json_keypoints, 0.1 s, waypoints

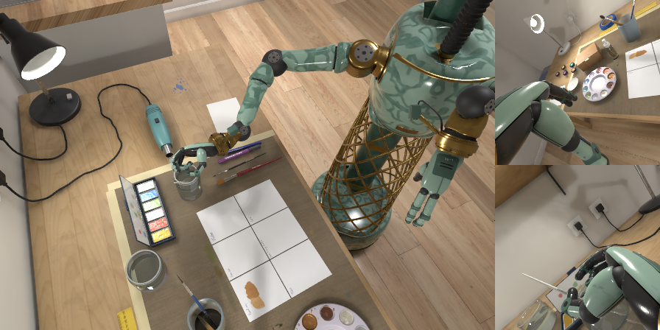R 509 -517 866, 99 8 -7, 8 -100 -1, 8, tips 15 25 90, 15 53 92, 6 37 60. L 455 -17 1001, 0 0 -100, -100 0 0, 81, tips 13 10 103, 18 -89 104, 3 -89 105. Camera 853 -223 1571, -51 -18 -84, -36 93 2
{"right": {"points": [389.7, -526.5, 874.3, 507.9, -502.9, 865.6, 510.1, -530.6, 865.4], "thumb": [14.5, 25.1, 90.2], "index": [15.2, 53.4, 92.1], "middle": [5.6, 37.4, 59.6]}, "left": {"points": [455.3, -17.1, 1121.4, 404.8, -16.9, 1001.5, 505.4, -16.9, 1001.3], "thumb": [12.7, 10.3, 103.3], "index": [17.8, -89.0, 104.3], "middle": [3.5, -89.5, 105.3]}}

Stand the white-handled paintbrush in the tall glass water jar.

{"right": {"points": [383.5, -526.7, 876.3, 501.5, -501.4, 867.7, 504.0, -532.4, 867.4], "thumb": [14.5, 21.1, 90.2], "index": [14.2, 57.4, 91.1], "middle": [5.6, 37.2, 61.6]}, "left": {"points": [455.1, -16.9, 1120.9, 404.7, -16.8, 1001.0, 505.3, -16.8, 1000.9]}}
